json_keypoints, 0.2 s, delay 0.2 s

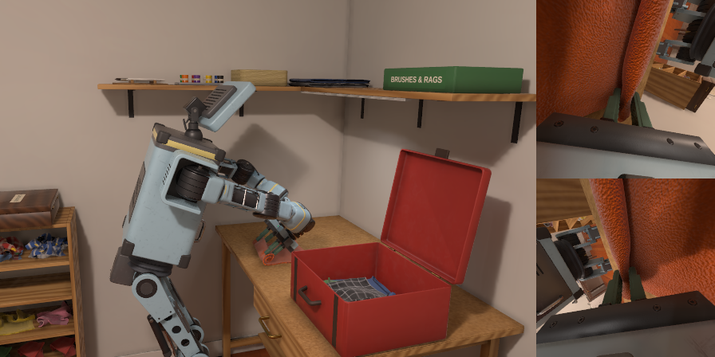R 394 30 34, -77 0 -64, 64 -1 -77, 13. L 404 210 30, -76 0 -65, -65 0 76, 19. Base. Camera -142 -1782 767, 27 94 -21, 96 -28 2
{"right": {"points": [485.7, 29.9, 111.0, 382.9, 30.4, 46.8, 404.4, 30.0, 21.2]}, "left": {"points": [495.7, 210.3, 107.4, 391.6, 209.8, 44.6, 416.9, 209.6, 14.8]}, "base": [0.0, 0.0, 0.000]}

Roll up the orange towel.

{"right": {"points": [480.8, 30.0, 120.9, 380.6, 30.1, 50.8, 414.2, 29.4, 18.3]}, "left": {"points": [490.8, 209.9, 117.5, 390.7, 210.0, 47.1, 424.8, 210.0, 14.5]}}
